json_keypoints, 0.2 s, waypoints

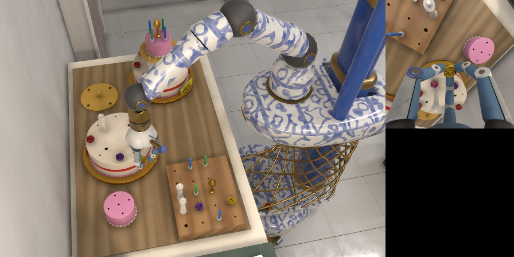R 593 195 174, 5 11 -99, 99 8 6, 21, tips 0 -18 146, 16 9 146, -16 9 146. Base. Camera 580 899 1217, -12 -60 -79, -98 19 0
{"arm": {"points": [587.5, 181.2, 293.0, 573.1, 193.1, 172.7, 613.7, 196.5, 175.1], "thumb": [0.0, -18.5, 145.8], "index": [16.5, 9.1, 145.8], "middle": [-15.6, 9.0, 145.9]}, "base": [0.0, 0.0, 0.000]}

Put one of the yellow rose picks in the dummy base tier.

{"arm": {"points": [610.3, 166.2, 293.7, 606.6, 179.6, 173.8, 632.2, 175.0, 175.3], "thumb": [0.0, -7.1, 140.6], "index": [1.2, 1.1, 137.9], "middle": [-1.2, -0.5, 137.9]}, "base": [0.1, 0.1, 0.000]}
